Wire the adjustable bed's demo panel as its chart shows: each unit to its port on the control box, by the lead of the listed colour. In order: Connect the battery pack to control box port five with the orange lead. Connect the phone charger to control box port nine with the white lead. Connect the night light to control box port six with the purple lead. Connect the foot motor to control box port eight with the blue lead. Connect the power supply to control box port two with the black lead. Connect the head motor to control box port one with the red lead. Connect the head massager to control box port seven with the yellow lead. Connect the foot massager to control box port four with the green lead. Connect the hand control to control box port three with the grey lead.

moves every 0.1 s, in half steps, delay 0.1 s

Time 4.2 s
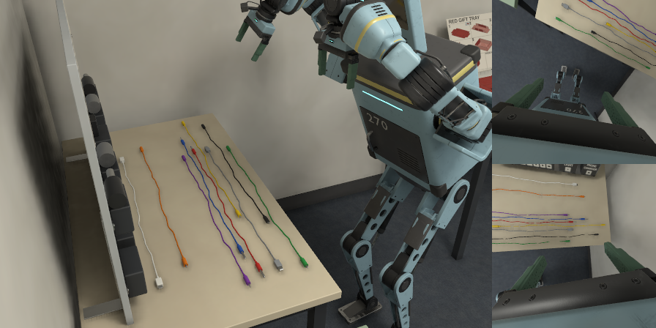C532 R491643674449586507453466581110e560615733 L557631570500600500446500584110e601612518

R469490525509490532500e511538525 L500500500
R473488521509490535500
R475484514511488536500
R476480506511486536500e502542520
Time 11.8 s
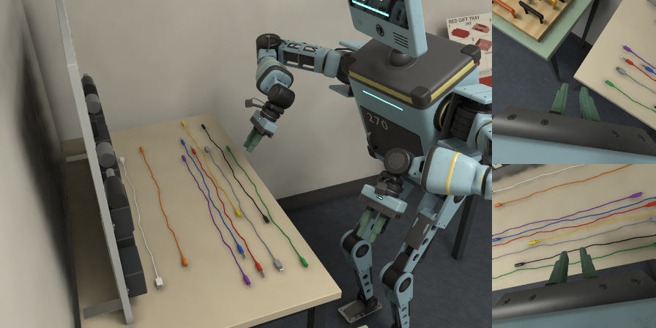C532 R493715621446582480465500594022e514653707 L572713497459583462432500573022e659656477

hold
L500500500
hold
hold
B502498499
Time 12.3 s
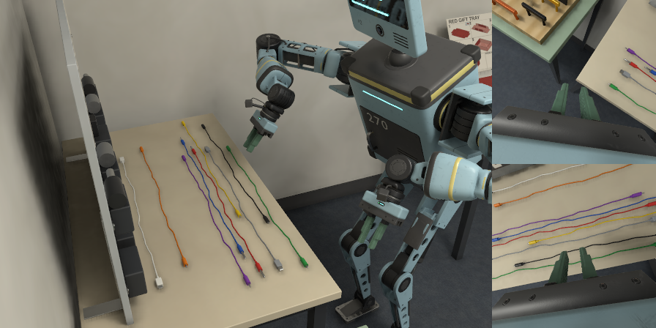C532 R493715621446582480465500594022e514653707 L572715495459582460431500573022e660657478

B505494498
B509490497
B514486495
B517482493
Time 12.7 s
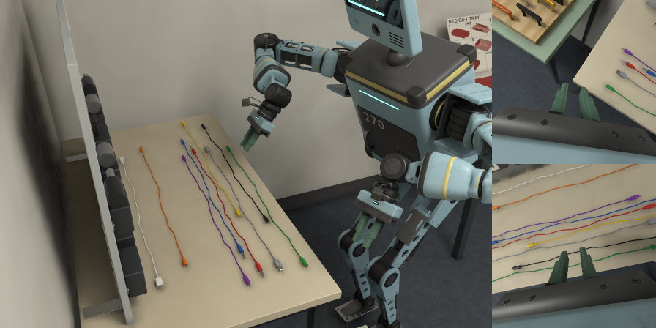C532 R490714623446582481466500594022e512653709 L568715496458582461432500573022e657657478

B520478492
B523475491
B526472490
B528469490
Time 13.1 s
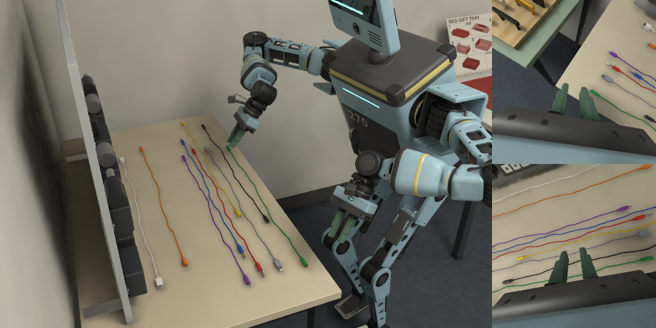C532 R476715631445582482469500595022e501653715 L551714502457582462434500575022e641657481

B530467489
B532465488
B533464487
B534462486
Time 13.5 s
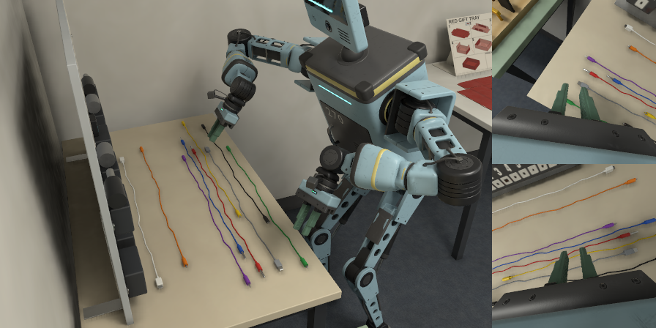C532 R457715642445582484472500596022e486653725 L528715510456582463436500577022e617657486

B535462486
B535462487
B534462487
B533463487
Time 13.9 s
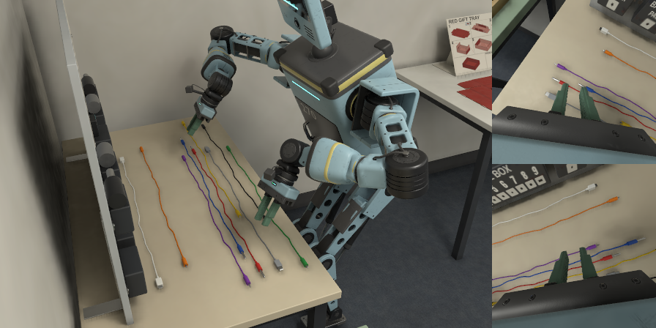C532 R436715655444582486476500597022e469653737 L501715521455582465440500580022e590657493

B532465487
B531467488
B529469489
B526471490
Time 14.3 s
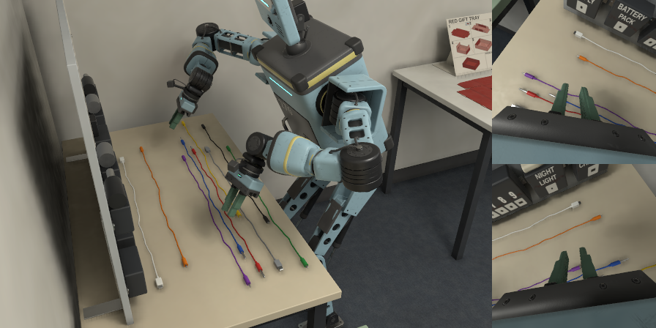C532 R418715669444582488480500598022e453653749 L477715532453582467443500582022e565657501

B523475491
B520478492
B517482494
B514485495
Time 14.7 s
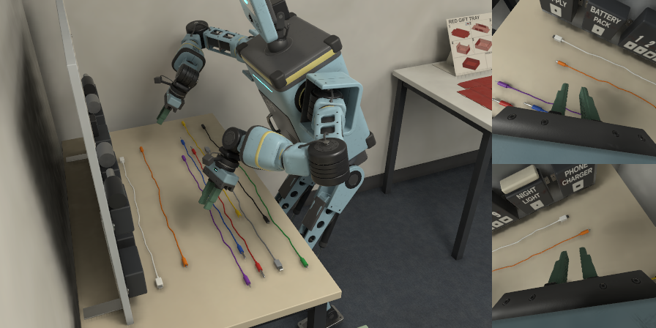C532 R405715679444582490482500598022e442653759 L461715540452582468445500584022e546657507

B510489496
B506493497
hold
hold
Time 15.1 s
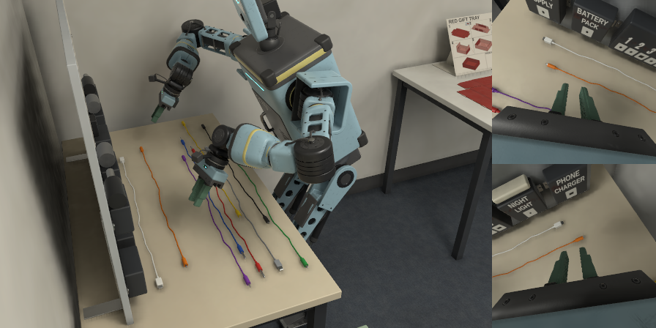C532 R400715683443582490483500599022e437653763 L454715544452582469446501584022e538657510

hold
hold
hold
R494504500500508500500 L498502494500492500500
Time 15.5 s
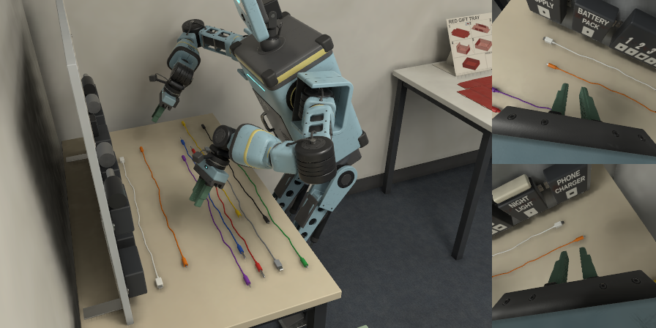C532 R401715682443582490483500599022e437653763 L455715543452582469446500584022e538657510

R490506498500518500500 L495506486500482500500
R485510498500532500500 L491512478500468500500
R477514499499542499500 L488514471500458500500
R475516498499546499500 L486516469500454500500
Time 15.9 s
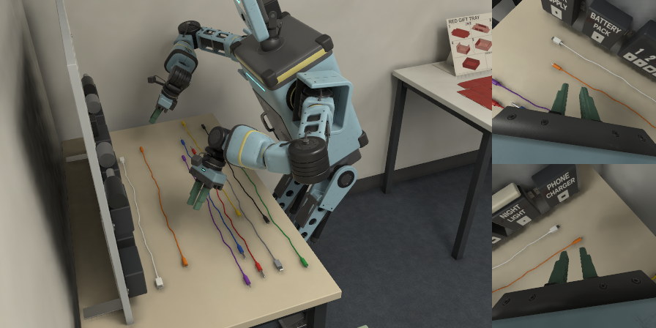C532 R398716682442582501501500600022e433654758 L454716540458582461432500573022e534657511

R477516499500546500500 L488516468500452500500
R479516497500546500500 L489516470500454500500
R477516499500548500500e474504446 L489518470500454500500
R479518497500546500500e476504446 L489518470500454500500e458504513
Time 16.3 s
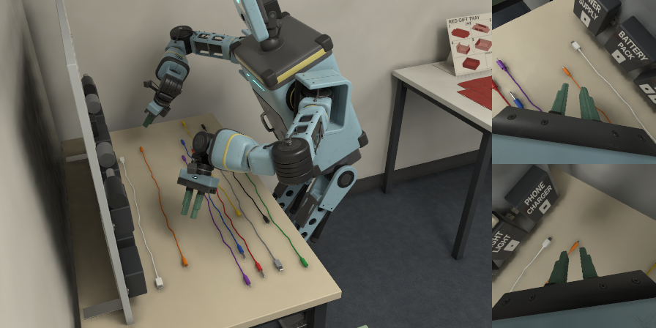C532 R393720682446582520536500593022e426655747 L451720533475582449411500545022e524659513

R479520497500546500500 L489518470500452500500e459506514
R480520499499546499500 L490516471500452500500e461508516
R480520496499548499500 L490520471500454500500
R483526496500548500500 L492524473500454500500
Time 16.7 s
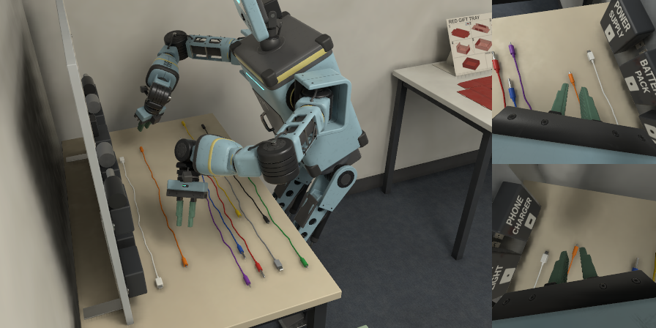C532 R388724681457582538567500575022e422657735 L449724526494582443400500510022e515661516

R483530496500546500500 L493528474500454500500
R485536498500542500500 L493534477500456500500
R487538498500540500500 L494538481500460500500
R493532498500530500500 L497532487500470500500
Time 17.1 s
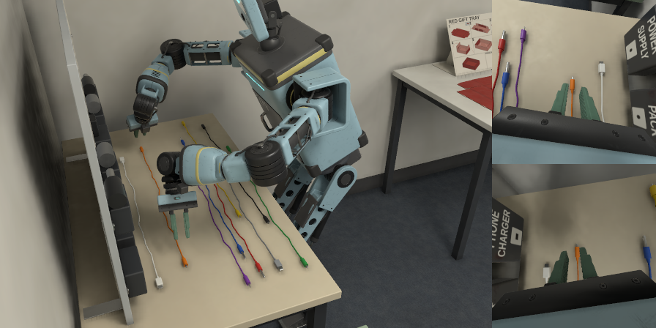C532 R385731681473582551588500548022e419662725 L447731521514582445403500475022e508665520

R496522498500518500500 L501522492499482501500
R499510499500508500500 L502510496499492501500
hold
L500500500
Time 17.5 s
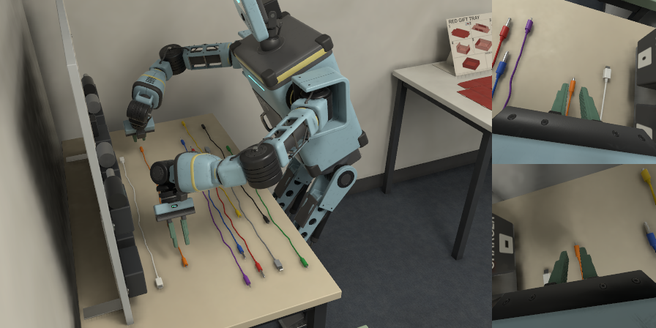C532 R384735680479582554593500536022e419666720 L447735519521582446407500463022e505668522

hold
R500502503 L500502500
R500512506 L502512496
R499526508 L502524490
R498540513500502500500 L505538485
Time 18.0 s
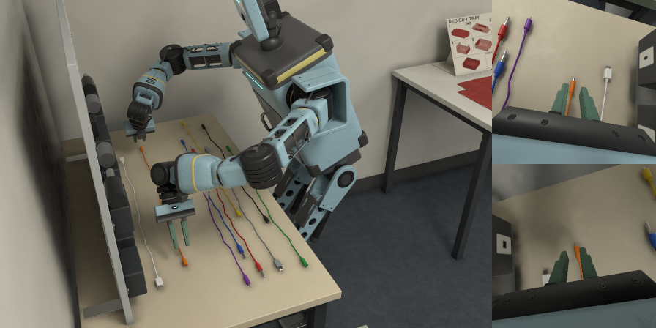C532 R384737681479582554593500536022e419667721 L447737518521582446407500464022e505669522

R498546515 L507546483
R498538513 L507540486500498500500
R498524507 L502526493
R499520501 L500520497
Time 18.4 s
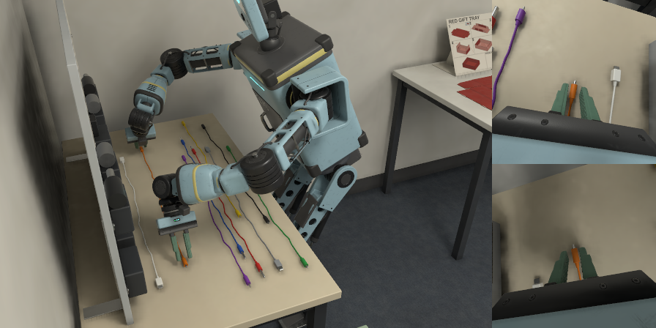C532 R383745684480582554593500536022e420671721 L449745515521582447407500463022e505673522

R500520500 L500518500
R500514500 L500514500
R500510500 L500510500
hold
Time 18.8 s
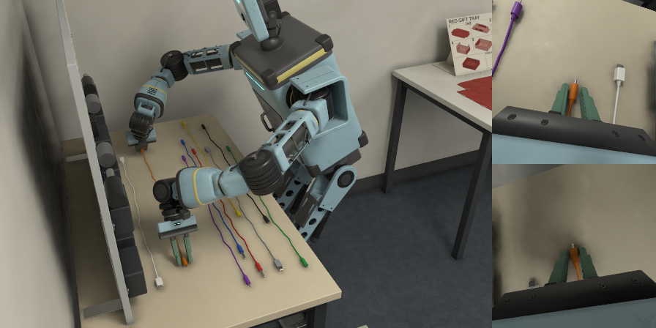C532 R383749684480582554593500536023e420673720 L448748515521582446407500463023e505674523

hold
R502504496 L500504503
R502502493 L498500504
L498502504
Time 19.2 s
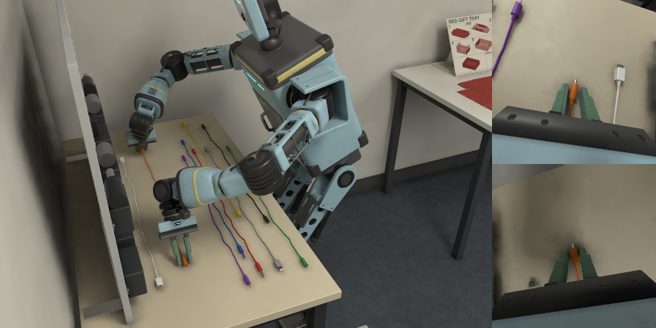C532 R383749684480581554594500535022e420673720 L449748515522581446407500463022e505674523

R502504496497500500478 L498504504501500501478
hold
R499504496
L496504498
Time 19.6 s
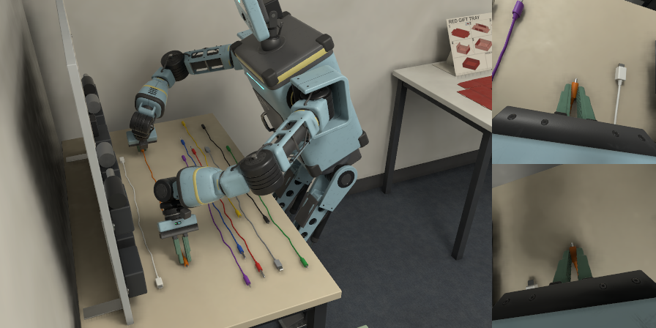C532 R384749683480582554593500535012e420673720 L449748516521582447407500463012e505675523

R497502497 L496502498500502500500
R500490494500498500500 L496488501
R504470489500496500500 L497470503500506500500
R508442479500490500500 L501444510500516500500
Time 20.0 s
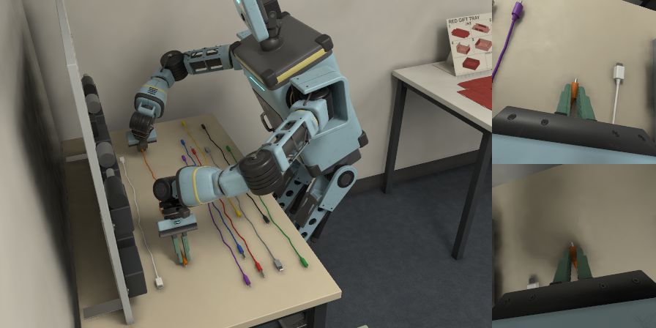C532 R384747682479582554593500536012e420673720 L448746516521582446407500464012e505674523

R516424464500480500500 L503430516500526500500
R526420442500468500500 L505438517500536500500
R532424424500456500500 L506458519500544500500
R535438413501450501500 L506472519500548500500
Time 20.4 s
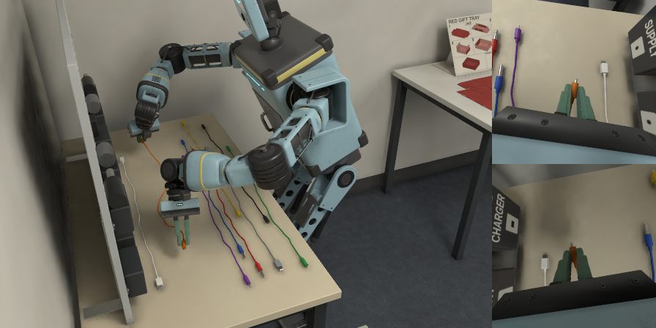C532 R388731672469582548584500554012e419665719 L449733520507582443401500487012e510667519

R537452409501450501500 L505476517499548499500
R539468402501450499500 L502480517499548499500e536478484
R536480396500448500500 L497482518500550500500
R536492393500448500500 L490484516501548499500
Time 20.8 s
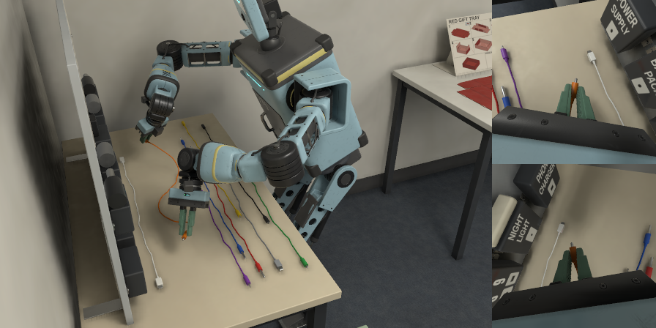C532 R396722652453582533558500582012e418659710 L449728524486582444403500524012e518663515

R538496389500448500500 L485488516501548499500
R537500388500448500500 L478492514500550500500
R535504386500448500500 L474494513501550501500
R531508384499448501500 L468494512501548501500
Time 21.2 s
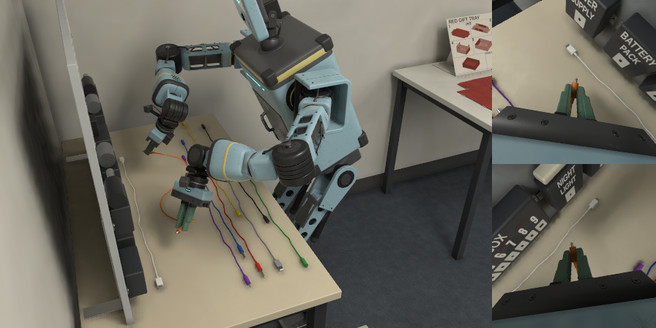C532 R404721627444582513521499598012e419657696 L445726527467582453418501558012e525661513

R525514387499448501500 L464496511500548500500
R511522389500450500500 L456504507499550501500
R495528392499452499500 L448512501500548500500
R474532411499460499500 L440522492500540500500e480498504
